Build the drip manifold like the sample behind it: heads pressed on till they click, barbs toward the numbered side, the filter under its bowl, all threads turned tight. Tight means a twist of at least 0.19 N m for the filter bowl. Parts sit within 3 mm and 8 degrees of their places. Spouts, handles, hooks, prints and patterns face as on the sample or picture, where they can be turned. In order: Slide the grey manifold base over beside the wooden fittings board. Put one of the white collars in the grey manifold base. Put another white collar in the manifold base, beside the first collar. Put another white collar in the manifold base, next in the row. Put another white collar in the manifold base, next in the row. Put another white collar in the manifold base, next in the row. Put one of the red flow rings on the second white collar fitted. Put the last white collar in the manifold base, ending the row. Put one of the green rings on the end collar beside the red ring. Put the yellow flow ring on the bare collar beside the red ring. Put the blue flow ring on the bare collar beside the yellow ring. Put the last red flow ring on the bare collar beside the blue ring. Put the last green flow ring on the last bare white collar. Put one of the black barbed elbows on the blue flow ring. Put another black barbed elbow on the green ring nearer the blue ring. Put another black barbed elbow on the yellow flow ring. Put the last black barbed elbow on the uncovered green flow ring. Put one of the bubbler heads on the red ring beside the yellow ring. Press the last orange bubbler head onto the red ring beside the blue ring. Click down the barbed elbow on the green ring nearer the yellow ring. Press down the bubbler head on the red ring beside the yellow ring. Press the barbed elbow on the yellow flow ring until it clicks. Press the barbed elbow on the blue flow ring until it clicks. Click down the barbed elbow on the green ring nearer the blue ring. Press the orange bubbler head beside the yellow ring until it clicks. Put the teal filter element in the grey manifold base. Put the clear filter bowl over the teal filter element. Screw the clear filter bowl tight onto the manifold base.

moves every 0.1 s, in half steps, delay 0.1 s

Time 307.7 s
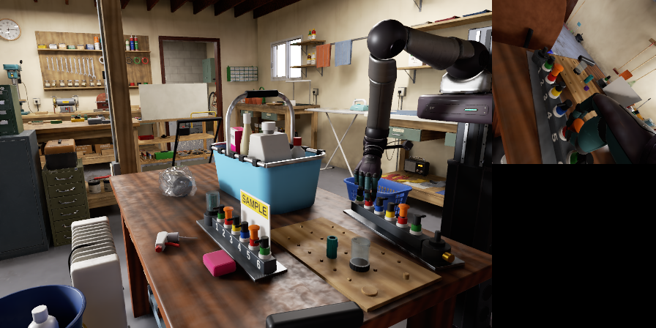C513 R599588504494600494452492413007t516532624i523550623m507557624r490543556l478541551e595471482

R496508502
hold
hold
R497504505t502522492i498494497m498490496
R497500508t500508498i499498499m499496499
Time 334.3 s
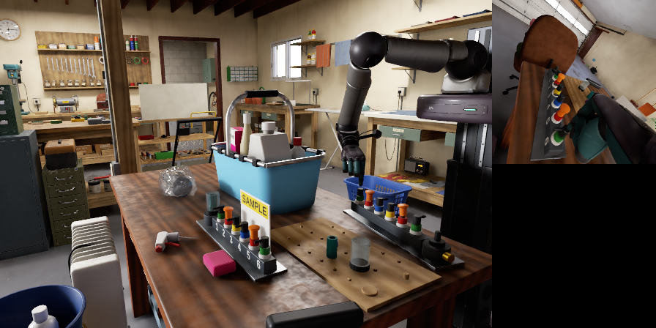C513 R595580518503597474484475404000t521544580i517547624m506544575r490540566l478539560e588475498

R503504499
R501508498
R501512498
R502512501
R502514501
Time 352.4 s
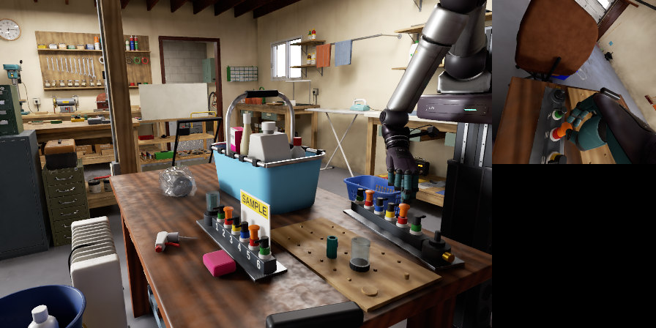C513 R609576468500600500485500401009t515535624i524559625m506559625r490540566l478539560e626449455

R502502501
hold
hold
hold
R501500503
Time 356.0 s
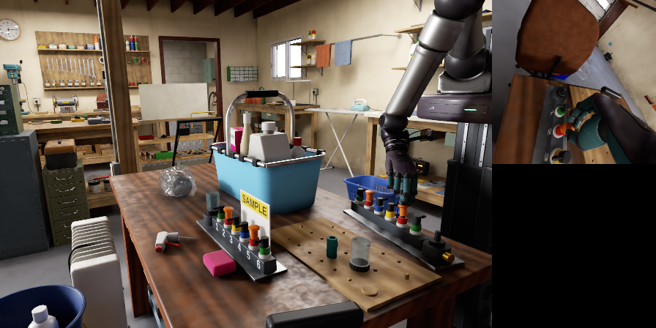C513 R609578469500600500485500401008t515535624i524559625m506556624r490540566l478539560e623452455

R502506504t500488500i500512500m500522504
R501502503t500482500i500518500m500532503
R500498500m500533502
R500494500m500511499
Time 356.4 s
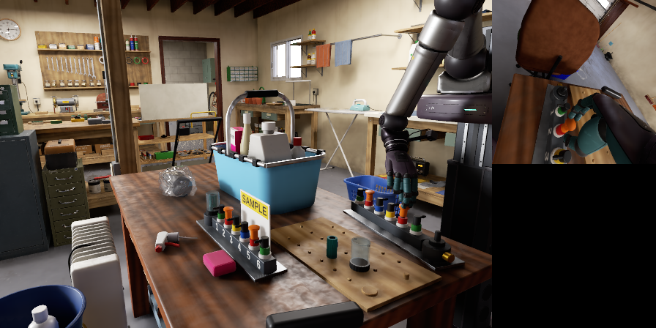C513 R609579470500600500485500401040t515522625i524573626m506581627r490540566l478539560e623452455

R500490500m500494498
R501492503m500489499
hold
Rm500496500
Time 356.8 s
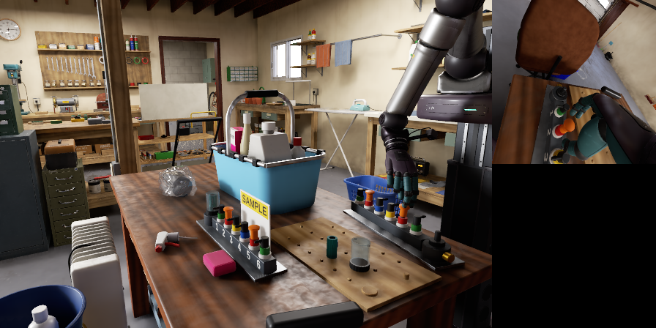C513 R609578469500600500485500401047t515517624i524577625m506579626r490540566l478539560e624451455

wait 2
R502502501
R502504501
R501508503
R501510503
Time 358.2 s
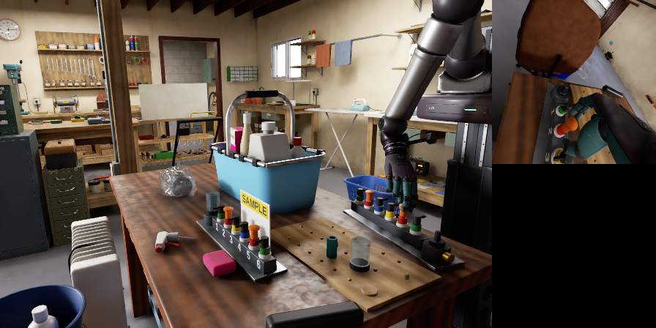C513 R609581469500600500485500401046t515516624i524577625m506577625r490540566l478539560e622454455

Rt500504500i500495500m501495500
R502500501
Rt500504500i500495500m500495500e505504496
Rt500504500i500496500m499500500
Rt500504500m500501500
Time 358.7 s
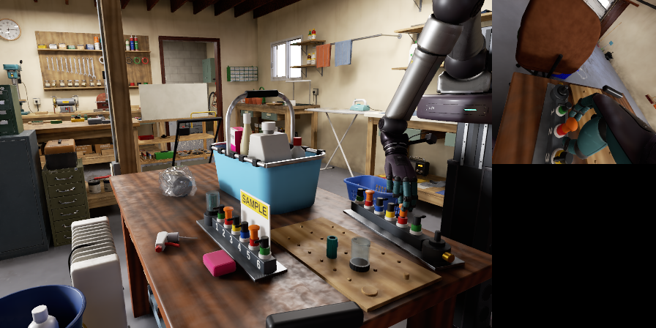C513 R609581469500600500485500401038t515520624i524572625m507572626r490540566l478539560e623454454

R501498503t500505499i500497499m500496499l501500499
Rt501518495i499490497m500488496r500500498l501500498
Rt503530489i498484495m499483494r500500497l501500497
Rt503526490m499486495r500500497
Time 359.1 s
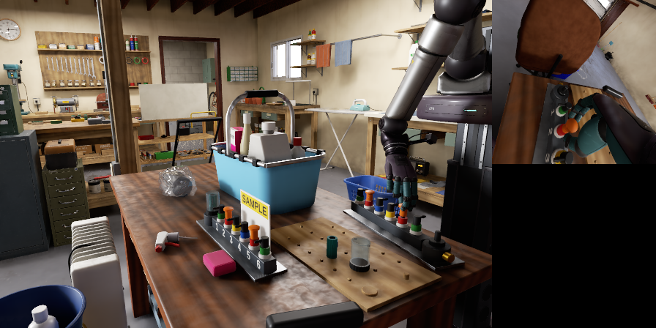C513 R609581469500600500485500401024t515529623i523567624m506568624r490540566l479539559e623455454

Rt499492503i500504502m500503502r500500502l500500502
R502498501t499490503m501504502r500500502l500500502
Rt499490502i501504501r500500502
Rt500496500l500500501
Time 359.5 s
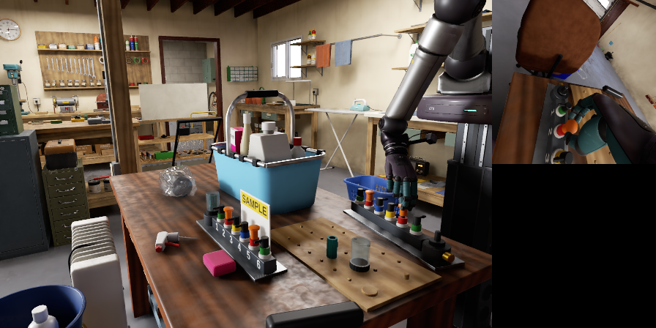C513 R609581469500600500485500401028t515526624i523569626m506569625r490540565l479539559e623454454

R502496501t500501500i500500499m500500499
R501494503i500499500
R501492503t500502500m500499500
R501492503
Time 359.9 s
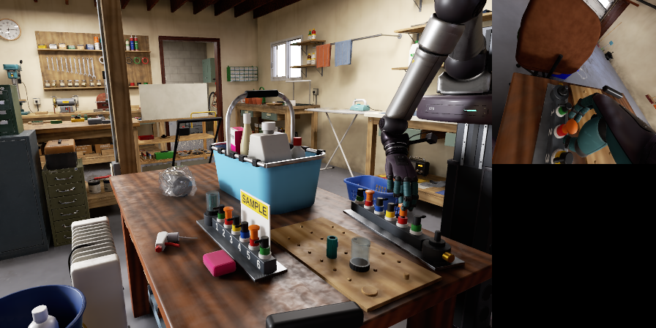C513 R609581469500600500485500401032t515523625i524570625m506570625r490540566l479539560e623454454

hold
hold
hold
R500498500t500506500i500494500m500495500
hold
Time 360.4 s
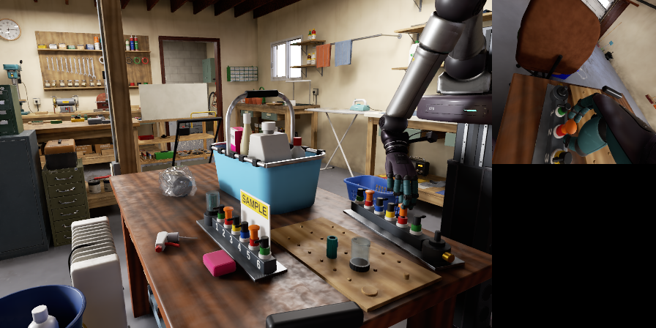C513 R609580469500600500485500401030t515524625i524569626m506569626r490540566l479539560e624453454

R498498499t500506500i500494500m500497500
R500498500t500501500i500494500m500501500
Rt501512496i499494498m500494497r500501499l500500499
Rt502523492i498490496m499488495r500500497l501500497
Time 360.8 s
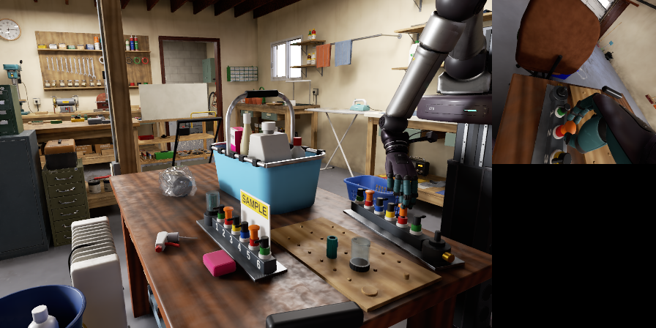C513 R609580468500600500485500401022t515528625i524564626m506567626r490540566l479539560e624453454

Rt502520494i498492497m500491497
R502502501t501510497i499496499m500496499r500500497l501501497
Rt501510497i499497499m500495498r500500497l501500497
Rt501511497i499496499m500494498r500500497l500500498
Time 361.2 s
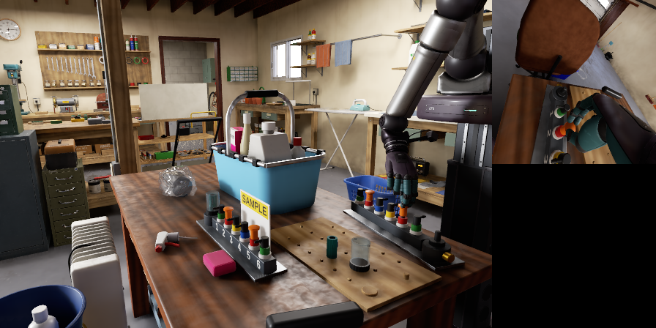C513 R609579468500600500485500401012t515535623i523559624m506563625r490540563l479539557e624452454

Rt501512496m500493498r500501498l500501498
Rt502513495i499495498m500493497
Rt502514495m500492497l500501499
R501504503t502515495i499494498r499501499
Rt502516494m500491496
R502508504t502518493i499493498
R504510505
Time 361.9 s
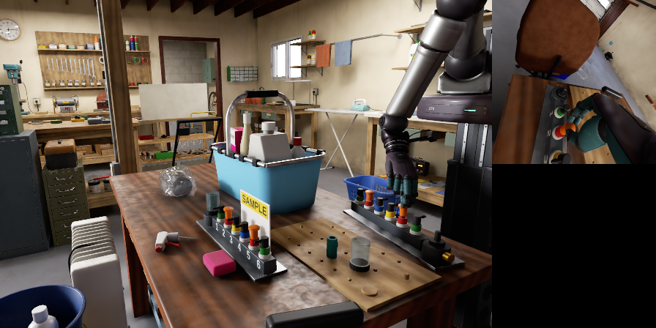C513 R609579468500600500485500401011t515535623i523559624m506563625r490541559l478541554e624452454

R504512505t502520492i498492497m499489495r500501499l500500499
R503514507
Rt503521491i498491496m499488495r500501498
R501512506t503522490
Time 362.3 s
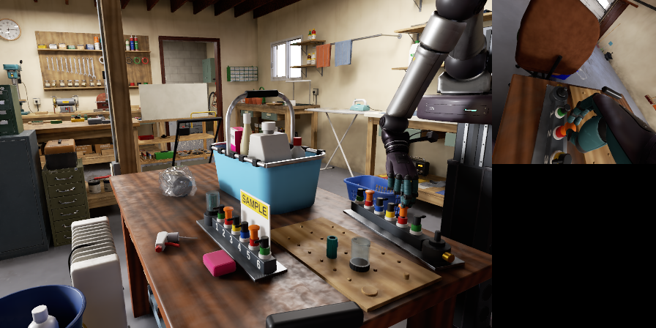C513 R609579468500600500485500401011t515535623i523559624m506563625r490542558l478541553e624453454

Rt503523490i499490496m500487495l500501499
Rt504524489i499489496
Rt504525489m500486494r500501499
hold
R503514507
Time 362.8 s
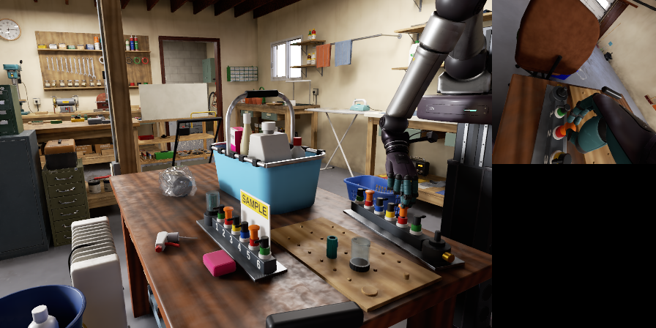C513 R609580468500600500485500401011t515535623i524559624m506563625r490543557l478542552e624453454

R504518508
R504520508
R503522509
hold
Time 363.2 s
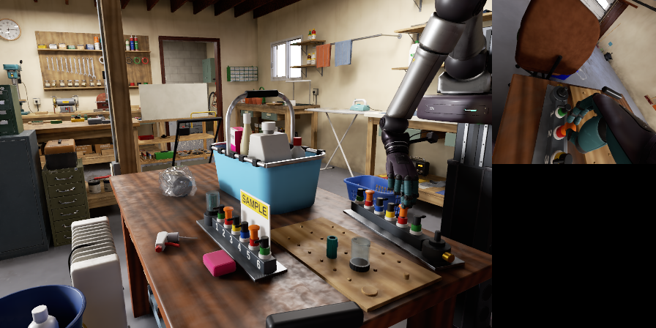C513 R610580468500600499485499401011t515535623i524558624m507564625r490543556l478542552e623454454

hold
R503512509
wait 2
R500508507t503522491i498492497m499488495
R499504504t501508497i499500500m499496498r500498503l501498502
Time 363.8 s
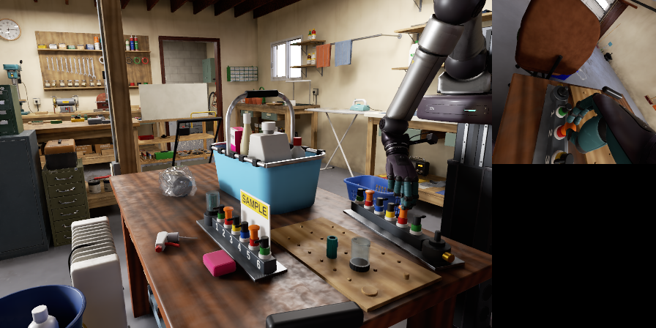C513 R610581468500600499485499401011t515535623i524558624m507564625r490543556l478542552e623455454

R498498503t500492501i500510501m500505500r500496505l501497504
R496492502t500486502i501513502m500508501r500499505l501499504
R497484501500500500500t500483502i500514501m500509501r500500503l500500503
R500474500t500490501i499507501m500505501r500500502l500500502
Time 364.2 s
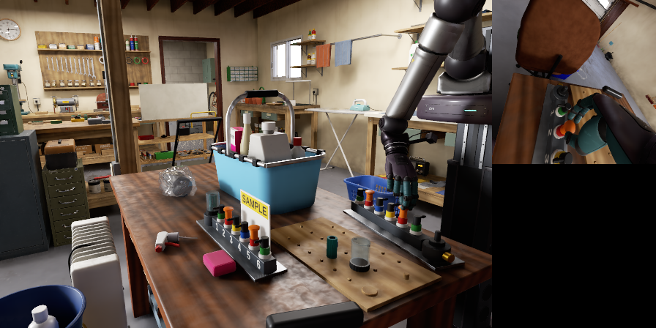C513 R609581469500600500485500401023t515529624i524567625m506568625r490540561l478539555e623454454

R502466501t500497500i499502500m500501500r500500502l500500502e516470501
R502464501t500501500i500499500r500500502
R502474501r500500502l501500502
Rr500500502
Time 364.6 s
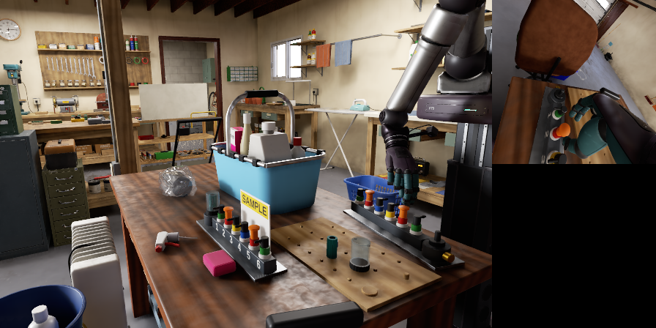C513 R609575468500600500485500401037t515521624i524573626m506572625r490541564l478540558e625449455

hold
R501498503l500500501
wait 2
R501494503t500504500i500498500m500498500
R499488502t501510498i499495499m500495499r500500498l500500498
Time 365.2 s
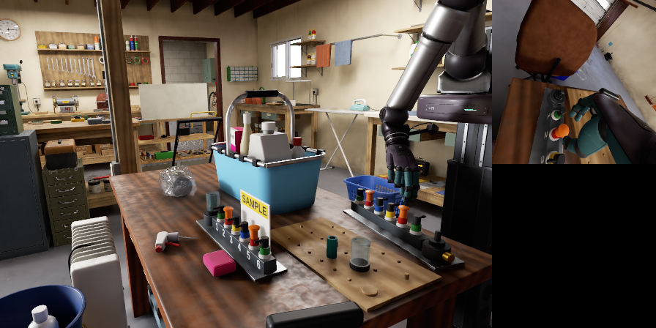C513 R609574468500600500485500401036t515521625i524572626m506572625r490541566l478539560e626447455

R489480498500504500500t500501500i500499500m500499500r500499500l501500500
R478474492500506500500
R455476481500514500500l500500501
R430482471500520500500r500500501
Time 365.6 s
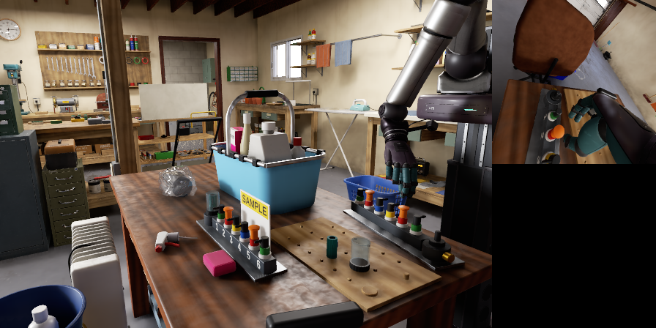C513 R607571467500600500483500401031t515524624i524570625m506570625r490540566l479539559e627444456

R406490460500528500500t500499500e501490506
R391494454500532500500e498498503
R382498450500536500500e493506503
R377498446499536502500e488510504
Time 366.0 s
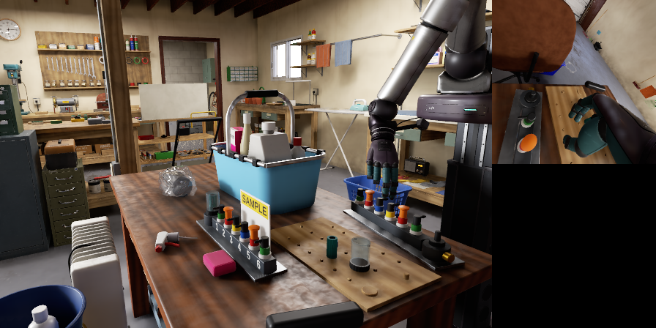C513 R591569460501600500467500406033t515523624i524571625m506571625r490540566l478539560e628441458

R377498446499536502500e483516503
R378498448499536502500e482518502
R386498450499536502500e482518502
R395502455499532502500e480524501
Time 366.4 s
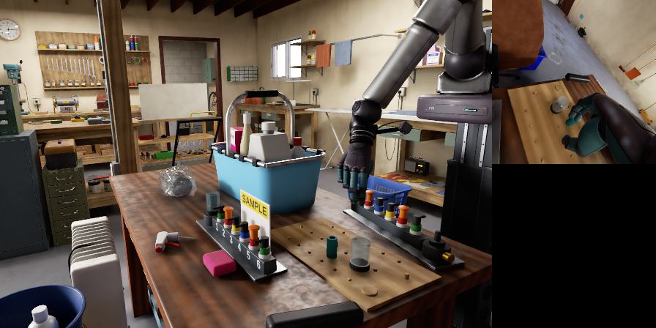C513 R570569450501600500448500415033t515523624i524571625m506571625r490540566l478539560e625443458

R414512463499526502500
R432528472499520502500
R454544483501514503500
R471556490502510501500
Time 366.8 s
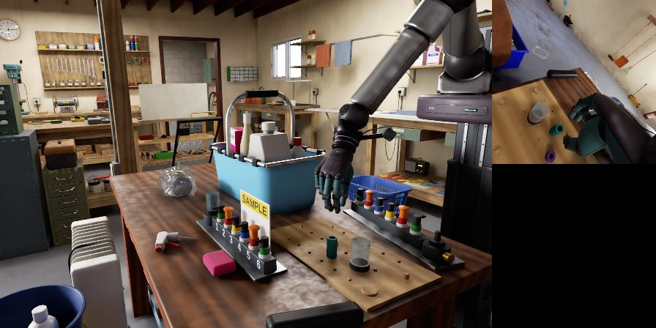C513 R555572444501600500436500424033t515523624i524571625m506571625r490540566l478539560e621448459

R486562495
R496560499
R499550502499500502500
R501538503
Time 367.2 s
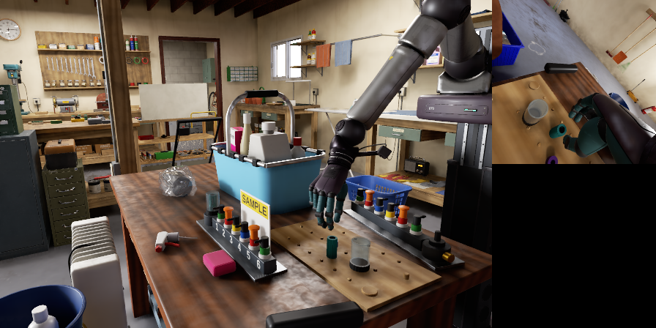C513 R552583443501600501433501426033t515523624i524571625m506571625r490540566l478539560e617457457

R502524501
hold
R502504501
hold
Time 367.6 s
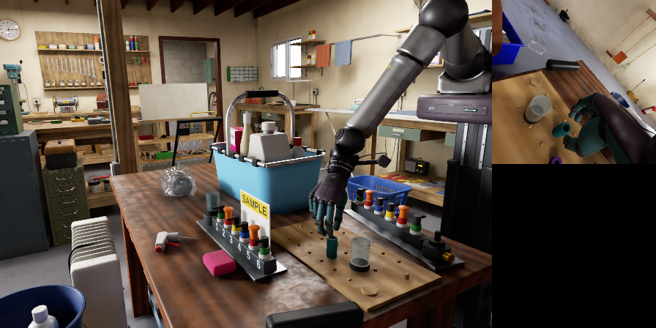C513 R552587442500600500433500426033t515523624i524571625m506571625r490540566l478539560e616462457

hold
hold
R502506504e501512496
R503514502e502516494
R504524501e500526493
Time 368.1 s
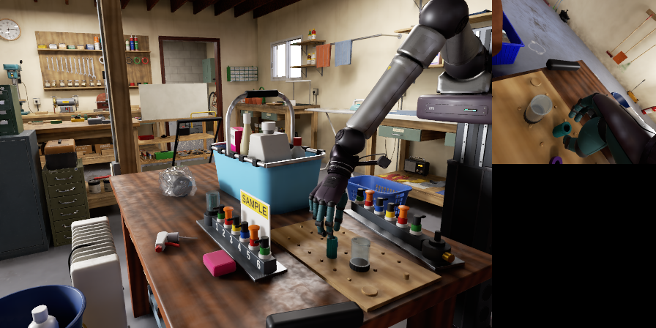C513 R552588443500600500433500425033t515523624i524571625m506571625r490540566l478539560e616463456

R503530502
R503528502
R502524504
hold
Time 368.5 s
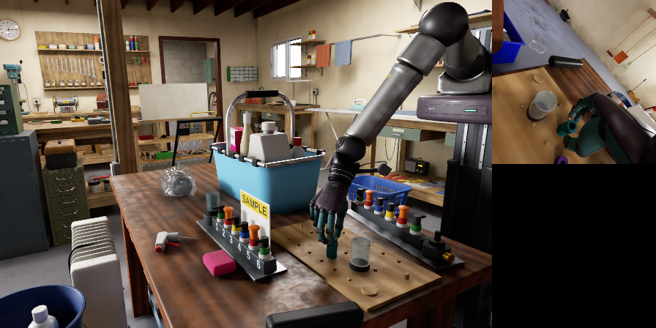C513 R553592442500600500433500425033t515523624i524571625m506571625r490540566l478539560e616467455

R501506503
hold
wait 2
R502500501t500505500i500495500m500495500
R500502500
